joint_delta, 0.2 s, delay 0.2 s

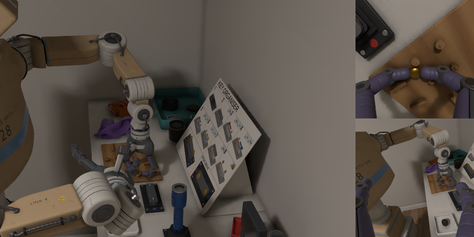R joints 77 50 -66 82 -57 70 153, 384 -162 1131, -29 95 -7, 91 26 -33, 126, tips 0 -74 146, 0 74 147. L joints 94 26 -112 91 -69 2 134, 411 234 827, 0 0 -100, -94 35 0, 12, tips 0 16 129, 0 -13 130. Torso joints 491. Base. Camera 587 -1134 1716, -4 90 -44, 100 6 3

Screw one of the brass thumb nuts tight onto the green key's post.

R500500501501500500501500 L557476492506487552555488t500497499i500503499 B500500500
